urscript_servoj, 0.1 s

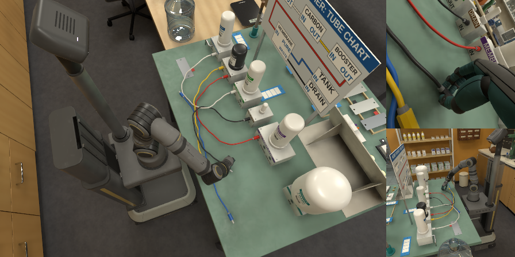R joints 23 3 -27 128 55 49 -119, 360 -190 12, 10 -10 -99, 88 48 4, 10, tips 13 29 103, 20 52 105, 5 52 104. Torso joints 391. Base. Camera 124 -400 1043, 14 39 -91, 94 -34 0
servoj([0.4055, 0.0480, -0.4745, 2.2342, 0.9639, 0.8486, -2.0832])
rq_move(224)
set_thumb([0.013, 0.029, 0.103])
set_index([0.020, 0.052, 0.105])
set_middle([0.005, 0.052, 0.104])
set_torso([0.391])
set_base([0.000, 0.000, 0.0000])

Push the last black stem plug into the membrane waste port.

rq_move(255)
set_thumb([0.013, 0.036, 0.101])
set_index([0.019, 0.046, 0.104])
set_middle([0.005, 0.048, 0.103])
